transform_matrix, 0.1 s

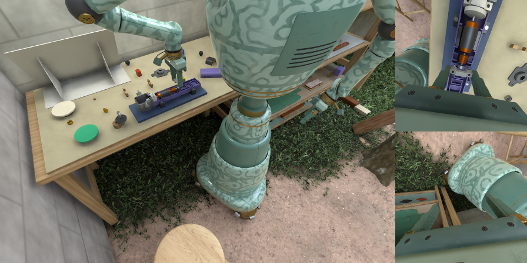R -23 -343 643, 11 44 -89, -53 78 32, 110. L 222 265 865, 0 0 -100, 98 21 0, 49. Base. Camera -512 427 1408, 60 -21 -77, -34 -94 -1
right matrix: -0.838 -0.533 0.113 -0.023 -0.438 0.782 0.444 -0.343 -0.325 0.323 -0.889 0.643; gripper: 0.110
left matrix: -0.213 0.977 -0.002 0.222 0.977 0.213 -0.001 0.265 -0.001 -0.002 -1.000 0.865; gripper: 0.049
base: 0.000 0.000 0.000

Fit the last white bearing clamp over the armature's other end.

left matrix: -0.214 0.977 -0.002 0.222 0.977 0.214 -0.001 0.265 -0.001 -0.002 -1.000 0.863; gripper: 0.041
